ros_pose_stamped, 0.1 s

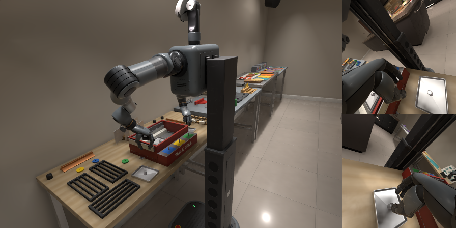R 267 -263 71, 0 1 -100, -76 65 0, 27, tips 17 25 124, 25 68 124, 6 68 125, -13 40 67. L 206 286 145, 1 -1 -100, 64 77 0, 27, tips 16 -25 124, 25 -68 125, 6 -69 124, -13 -41 67. Base. Camera -473 939 656, 57 -75 -33, -81 -58 -6
right_pose: {position: {x: 0.2673, y: -0.2633, z: 0.0713}, orientation: {x: -0.417, y: 0.909, z: 0.004, w: 0.003}}
right_gripper: {position: 0.0269}
right_thumb: {thumb_x: 0.0170, thumb_y: 0.0249, thumb_z: 0.1238}
right_index: {index_x: 0.0255, index_y: 0.0682, index_z: 0.1243}
right_middle: {middle_x: 0.0056, middle_y: 0.0683, middle_z: 0.1246}
right_ring: {ring_x: -0.0131, ring_y: 0.0402, ring_z: 0.0673}
left_pose: {position: {x: 0.2061, y: 0.2860, z: 0.1455}, orientation: {x: 0.341, y: 0.940, z: -0.003, w: 0.004}}
left_gripper: {position: 0.0266}
left_thumb: {thumb_x: 0.0163, thumb_y: -0.0254, thumb_z: 0.1236}
left_index: {index_x: 0.0255, index_y: -0.0683, index_z: 0.1248}
left_middle: {middle_x: 0.0056, middle_y: -0.0685, middle_z: 0.1242}
left_ring: {ring_x: -0.0131, ring_y: -0.0405, ring_z: 0.0666}
base: {forward: 0.0000, left: 0.0000, turn_left: 0.000}

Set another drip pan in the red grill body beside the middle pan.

right_pose: {position: {x: 0.2674, y: -0.2633, z: 0.0714}, orientation: {x: -0.417, y: 0.909, z: 0.004, w: 0.003}}
right_thumb: {thumb_x: 0.0172, thumb_y: 0.0247, thumb_z: 0.1239}
right_index: {index_x: 0.0252, index_y: 0.0685, index_z: 0.1243}
right_middle: {middle_x: 0.0056, middle_y: 0.0677, middle_z: 0.1240}
right_ring: {ring_x: -0.0131, ring_y: 0.0395, ring_z: 0.0667}
left_pose: {position: {x: 0.1925, y: 0.3175, z: 0.1184}, orientation: {x: 0.335, y: 0.942, z: 0.002, w: 0.004}}
left_gripper: {position: 0.0267}
left_thumb: {thumb_x: 0.0164, thumb_y: -0.0259, thumb_z: 0.1237}
left_index: {index_x: 0.0252, index_y: -0.0687, index_z: 0.1250}
left_middle: {middle_x: 0.0056, middle_y: -0.0686, middle_z: 0.1242}
left_ring: {ring_x: -0.0132, ring_y: -0.0402, ring_z: 0.0663}
base: {forward: -0.0001, left: 0.0000, turn_left: 0.000}
